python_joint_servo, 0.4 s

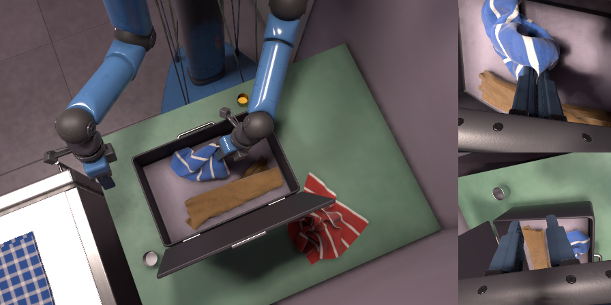R joints 38 -2 124 8 -104 -125, 397 -425 290, 31 -8 -95, -95 -2 -31, 31. L joints -36 10 69 26 -65 29, 406 -128 86, -2 -48 -88, -3 88 -48, 6. Torso joints 844. Base. Camera 674 -210 1339, -21 8 -97, 37 93 0
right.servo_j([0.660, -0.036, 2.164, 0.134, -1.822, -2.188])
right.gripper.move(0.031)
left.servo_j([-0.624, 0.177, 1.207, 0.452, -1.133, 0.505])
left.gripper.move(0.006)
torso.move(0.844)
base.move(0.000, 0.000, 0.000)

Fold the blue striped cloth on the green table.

left.servo_j([-0.589, 0.174, 1.140, 0.444, -1.101, 0.455])
left.gripper.move(0.000)
